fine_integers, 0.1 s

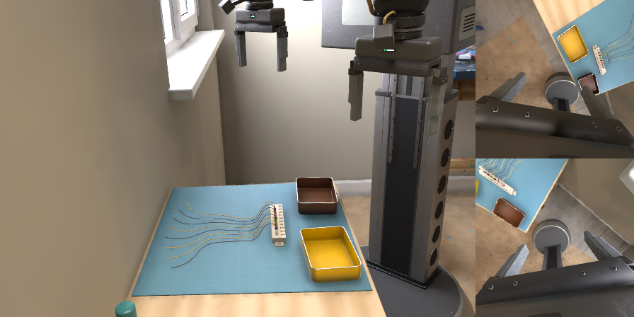R 433 -151 1072, 0 0 -100, 0 -100 0, 110. L 584 242 1049, 0 0 -100, 0 -100 0, 110. Camera 1200 530 1265, -65 -66 -38, -69 72 -6
43270,-15120,107195,-31396,24,14,11000,58355,24235,104864,-31413,22,5,11000

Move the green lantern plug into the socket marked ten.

43303,-15052,105026,-31406,25,9,11000,58330,24246,102646,-31419,22,6,11000
